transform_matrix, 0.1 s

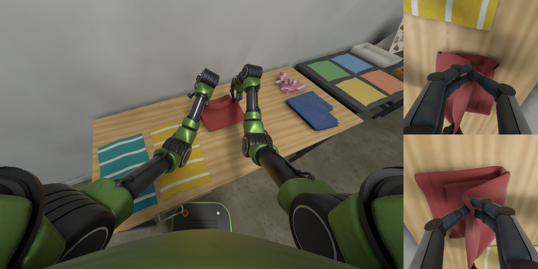R 755 -208 924, 0 0 -100, -92 -39 0, 0, tips 0 -9 143, 12 8 144, -12 9 145. L 685 -2 932, -3 -1 -100, 89 45 -3, 0, tips 0 6 142, 12 -7 145, -12 -7 145. Base. Head 0 57. Camera 105 -1 1530, 54 0 -84, 0 -100 0
right matrix: 0.390 -0.921 -0.001 0.755 -0.921 -0.390 0.001 -0.208 -0.002 0.001 -1.000 0.924; gripper: 0.000; thumb: 0.000 -0.009 0.143; index: 0.012 0.008 0.144; middle: -0.012 0.009 0.145
left matrix: -0.451 0.892 -0.026 0.685 0.892 0.451 -0.008 -0.002 0.005 -0.027 -1.000 0.932; gripper: 0.000; thumb: 0.000 0.006 0.142; index: 0.012 -0.007 0.145; middle: -0.012 -0.007 0.145
base: 0.000 0.000 0.000
head: 0.000 1.002

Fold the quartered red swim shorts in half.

right matrix: 0.390 -0.921 0.014 0.772 -0.921 -0.390 0.002 -0.202 0.004 -0.014 -1.000 0.901; thumb: 0.000 0.009 0.133; index: 0.012 -0.005 0.138; middle: -0.012 -0.006 0.139
left matrix: -0.443 0.895 -0.045 0.704 0.896 0.443 -0.016 0.007 0.006 -0.047 -0.999 0.909; thumb: 0.000 -0.010 0.133; index: 0.012 0.007 0.139; middle: -0.012 0.007 0.139
